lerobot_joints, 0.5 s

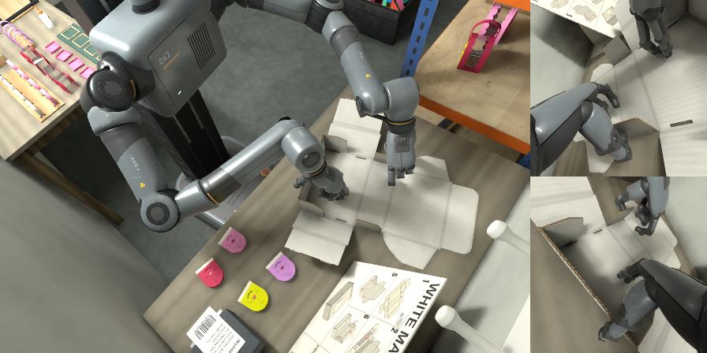R joints 44 36 -47 106 49 -91 34, 538 -65 40, -31 -17 -93, 83 43 -36, 96, tips 17 -10 122, 29 104 124, 6 106 125, -13 40 67. L joints 57 38 -54 80 66 -62 -15, 682 95 32, 6 20 -98, -53 84 14, 31, tips 18 -14 108, 27 -78 109, 6 -44 75, -13 -40 67. Torso joints 551. Base. Camera 741 -409 869, -37 32 -87, 82 55 -15
{"right_j1.pos": 43.8, "right_j2.pos": 36.0, "right_j3.pos": -46.9, "right_j4.pos": 106.5, "right_j5.pos": 48.5, "right_j6.pos": -91.0, "right_j7.pos": 34.0, "right_grip.pos": 100, "right_thumb_x.pos": 17.2, "right_thumb_y.pos": -10.2, "right_thumb_z.pos": 121.7, "right_index_x.pos": 28.9, "right_index_y.pos": 104.3, "right_index_z.pos": 124.1, "right_middle_x.pos": 5.6, "right_middle_y.pos": 106.1, "right_middle_z.pos": 125.0, "right_ring_x.pos": -13.1, "right_ring_y.pos": 40.4, "right_ring_z.pos": 66.6, "left_j1.pos": 57.4, "left_j2.pos": 38.2, "left_j3.pos": -54.1, "left_j4.pos": 79.5, "left_j5.pos": 66.2, "left_j6.pos": -61.6, "left_j7.pos": -15.1, "left_grip.pos": 32, "left_thumb_x.pos": 17.5, "left_thumb_y.pos": -13.8, "left_thumb_z.pos": 108.1, "left_index_x.pos": 26.8, "left_index_y.pos": -78.1, "left_index_z.pos": 108.9, "left_middle_x.pos": 5.6, "left_middle_y.pos": -43.8, "left_middle_z.pos": 75.0, "left_ring_x.pos": -13.1, "left_ring_y.pos": -40.4, "left_ring_z.pos": 66.8, "t1.pos": 551.1, "forward.pos": 0.0, "left.pos": 0.0, "turn_left.pos": 0.0}

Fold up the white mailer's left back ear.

{"right_j1.pos": 43.9, "right_j2.pos": 35.2, "right_j3.pos": -47.7, "right_j4.pos": 104.0, "right_j5.pos": 50.4, "right_j6.pos": -91.6, "right_j7.pos": 33.0, "right_grip.pos": 99, "right_thumb_x.pos": 16.6, "right_thumb_y.pos": -7.7, "right_thumb_z.pos": 122.4, "right_index_x.pos": 28.9, "right_index_y.pos": 105.9, "right_index_z.pos": 123.2, "right_middle_x.pos": 5.6, "right_middle_y.pos": 111.4, "right_middle_z.pos": 125.4, "right_ring_x.pos": -13.2, "right_ring_y.pos": 40.4, "right_ring_z.pos": 66.7, "left_j1.pos": 58.8, "left_j2.pos": 39.2, "left_j3.pos": -50.7, "left_j4.pos": 74.3, "left_j5.pos": 78.5, "left_j6.pos": -67.9, "left_j7.pos": -28.2, "left_grip.pos": 31, "left_thumb_x.pos": 17.7, "left_thumb_y.pos": -14.4, "left_thumb_z.pos": 108.1, "left_index_x.pos": 26.5, "left_index_y.pos": -78.1, "left_index_z.pos": 109.0, "left_middle_x.pos": 5.6, "left_middle_y.pos": -43.8, "left_middle_z.pos": 75.1, "left_ring_x.pos": -13.1, "left_ring_y.pos": -40.4, "left_ring_z.pos": 66.9, "t1.pos": 550.4, "forward.pos": 0.0, "left.pos": 0.0, "turn_left.pos": 0.0}
